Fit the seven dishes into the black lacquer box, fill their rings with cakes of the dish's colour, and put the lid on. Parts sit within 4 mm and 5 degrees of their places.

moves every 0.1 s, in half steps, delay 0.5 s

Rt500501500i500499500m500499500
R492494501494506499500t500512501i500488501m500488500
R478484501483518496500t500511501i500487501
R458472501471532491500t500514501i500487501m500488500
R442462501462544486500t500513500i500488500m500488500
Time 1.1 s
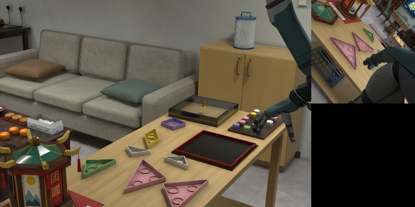C519 R600645578500600500406500535096t515488623i521606624m504606625e589514587

R431454498458556481500t500512500i500489500m500488500
R425448493455564477500t500512500i500490500m500488500
R418446487459568473500t500512500i500489500m500488500
R417444481462572470500t500510500i500488500m500488500
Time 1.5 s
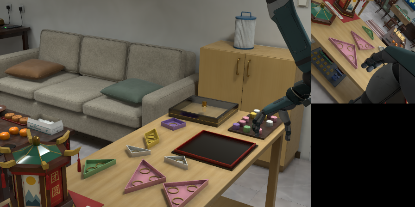C519 R597643578501600492410505543081t515498624i521594625m504596625e590510586

R417444477468574467500t500509500i500487500m500488500
R416442471476574465500t500509500i500487500m500488500
R415442465481574462500t500510500i500494500m500489500
R417440459489576459500t500510500i500494500m500494500
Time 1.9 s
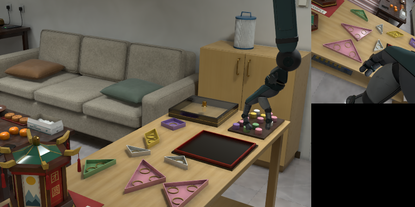C519 R583633575505592461436533569053t515513625i521581626m504582625e598490580

R418438451497576456500t500504500m500496500
R417438447507574455500t500504500
R419440445515570456500t500504498i500496498m500497499
R423442444521566459500t500502500i500500499m500499500
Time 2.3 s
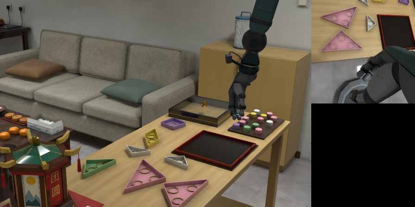C519 R565621569499581442487558580027t515524625i521565626m504567626e604480572

R436450451522554465500
R453464463519538474500m500501500
R475480479512522484500
R491494495505510493500
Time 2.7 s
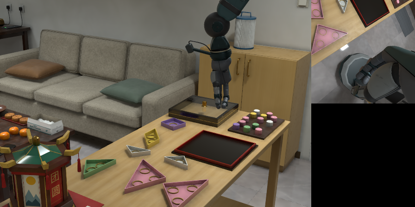C519 R548608559493583444546553572015t515531625i521561626m504561626e601482563

hold
hold
hold
R500500500500500500500
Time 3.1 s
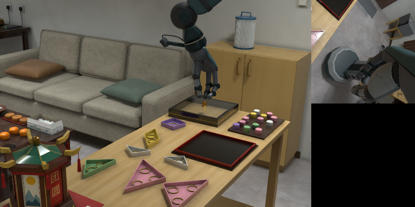C519 R535599549495591460577529556013t515533625i521561625m504561625e594492555

hold
R502504500
R502512502e500510500
R500520502e500520500
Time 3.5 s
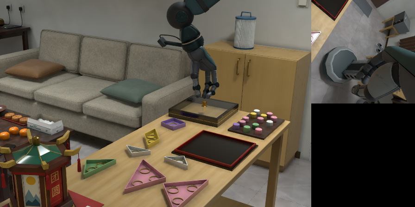C519 R535599549495592461579527555014t515533625i521561625m504561625e592494554

R500526500e502528500
R500532500e502534500
R500540500e500540500
R500546500e498544500
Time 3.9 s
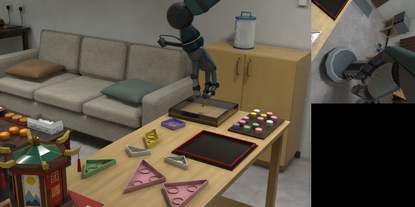C519 R535599549495592461579527555014t515533625i521561625m504561625e592494554

R500552500e496548500
R500550500e498546500
R500544500e500542500
R502540502e500540500
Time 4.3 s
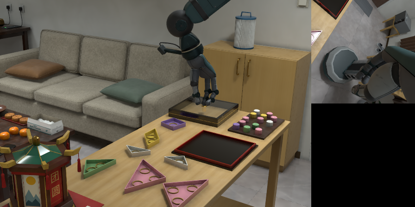C519 R535605549495592461579527555014t515533625i521561625m504561625e592500554

R502542502e500542500
R500542500e500542500
R500540500e500542500
R500542500e500542500
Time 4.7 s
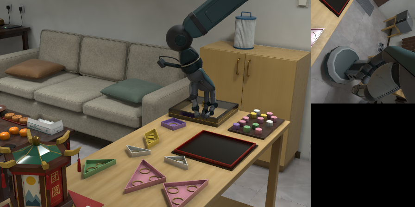C519 R535616549495592461579527555014t515533625i521561625m504561625e592509554

R502540500e500542500
R500540500e502542500
R500542500e500544500
R500542500e500544500
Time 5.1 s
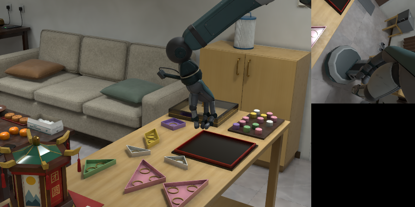C519 R535624549495592461579527555014t515533625i521561625m504561625e592518554

R500544500e500544500
R500544500e500544500
R500544500e500542500
R502542500e500540500
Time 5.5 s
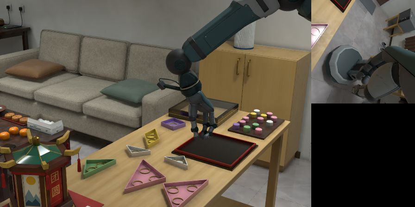C519 R535633549495592461579527555014t515533625i521561625m504561625e592526554

R502540502e500540500
R500540502e500542500
R500540500e500542500
R500540500e500542500
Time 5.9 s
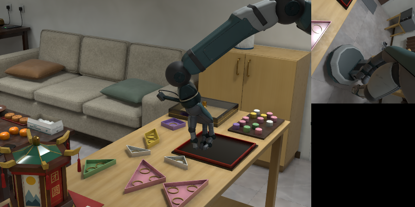C519 R535642549495592461579527555014t515533625i521561625m504561625e592536554

R500542500e500542500
R500542500e500542500
R500540500e500540500
R500538500e502538500
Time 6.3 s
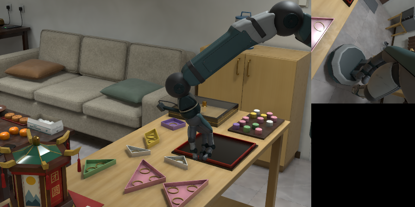C519 R535651549495592461579527555014t515533625i521561625m504561625e592544555

R502540500e500540500
R502542500e500542500
R500540500e500542500
R500542500e500544500
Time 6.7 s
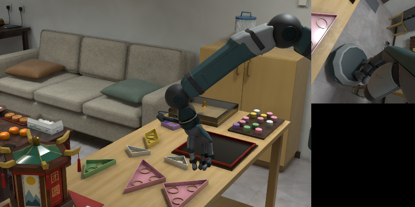C519 R535659549495592461579527555014t515533625i521561625m504561625e592553554

R500544500e500544500
R500544502e500544500
R500542500e500542500
R500540500e500542500
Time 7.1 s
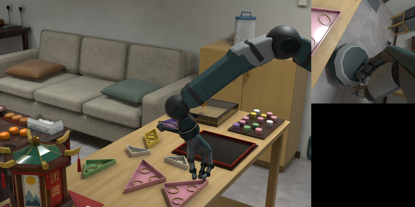C519 R535668549495592461579527555014t515533625i521561625m504561625e592561554

R500540500e500542500
R500538500e502540500
R500530500e504536500
R502522500e504526500
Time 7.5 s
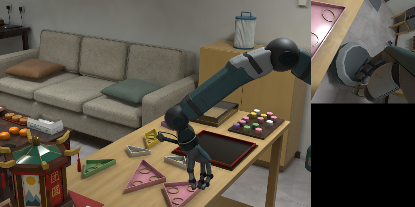C519 R535677549495592461579527555014t515533625i521561625m504561625e592570554

R502514500e502516500
R500508502
hold
hold
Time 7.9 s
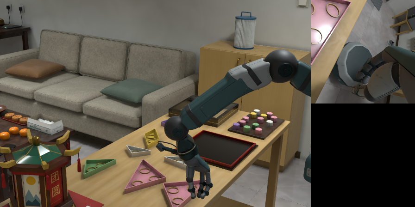C519 R535685549495592461579527555014t515533625i521561625m504561625e592579554

hold
B500500497
B500500486
B500500473
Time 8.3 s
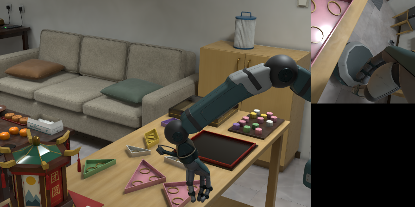C519 R535687549495592461579527555014t515533625i521561625m504561625e592582554

B500500467
B500500477
B504500491
B513500500
B526500502
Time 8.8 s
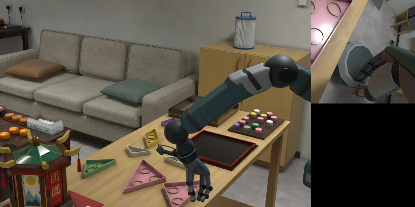C519 R535687551495592461580527554014t515533625i521561625m504561625e592583556

B539500501
B550500501
B559500500
B564500500
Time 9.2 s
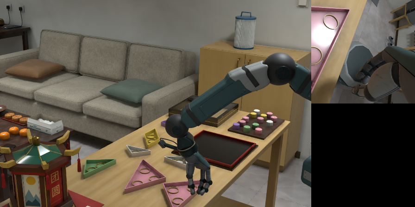C519 R536687561492592462583527549014t515533625i521561625m504561625e593583561

B567500500
R500500500 B567500501
B565500501
B559500500
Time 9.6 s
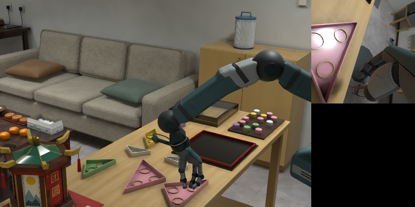C519 R528687572492592462583527549013t515533625i521561625m504561625e586582573

B550500500
B539500500
B527500500
B514500500
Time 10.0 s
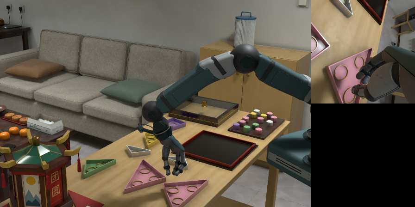C519 R515687596492592462583527549013t515533625i521561625m504561625e572583597

hold
hold
hold
hold
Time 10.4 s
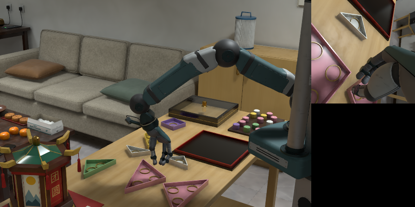C519 R504687614493592461583527549013t515533625i521561625m504561625e561583615

R500498520500504500500
R502500538500508500500
R502510552498510502500
R502524550498510502500
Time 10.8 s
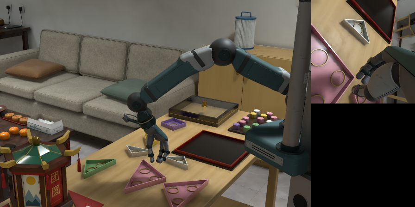C519 R502687617493592462583527549013t515533625i521561625m504561625e559583618

R502536534
R502540514
R502528502
hold
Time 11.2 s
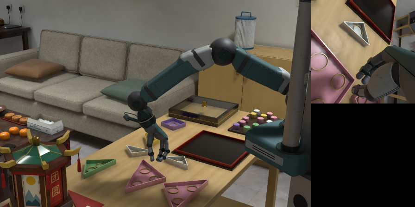C519 R502687621492592462584527547013t515533625i521561625m504561625e560583620

hold
hold
R504522500
R508542501500502498500
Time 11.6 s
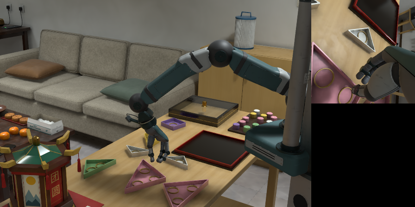C519 R502694628489592461586528543014t515533625i521561625m504561625e558586625

R508554503
R502546502
R502528500
R502510500
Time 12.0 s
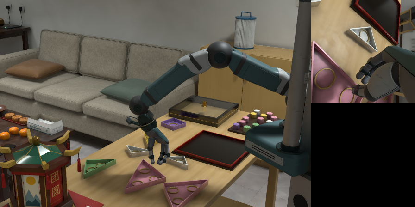C519 R502695628489592462586528543014t515533625i521561625m504561625e558586625

hold
R500500500
Rt500506500i500497501m500495500
hold
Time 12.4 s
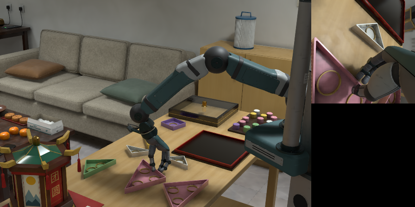C519 R503704628490592462586527542013t515533625i521561625m504561625e555592625

Rt500506500i500496500m500495500
Rt500506500i500494500m500495500
Rt500505500i500494500m500499500
Rt500502500i500494500m500501500
Rt500507498i500497499m500498499
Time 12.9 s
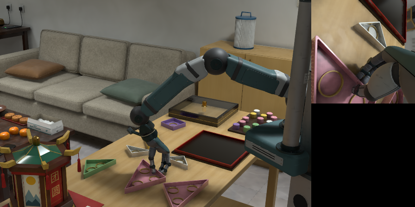C519 R504705628490592462586527542012t515534625i521561625m504560625e555593625

Rt501515494i499493496m500495498
Rt502522491i499489494m500493497
Rt502522491i499487494m500493497
R500496502t502520492
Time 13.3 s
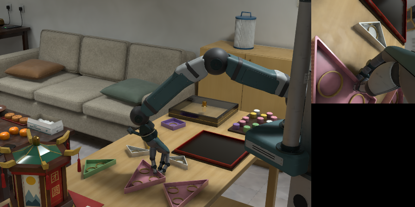C519 R504705628490592462586527542001t515539625i521555626m504555626e555593625

R500482502m501493497
R500462500
R502434498498496502500
R503412494496490504500
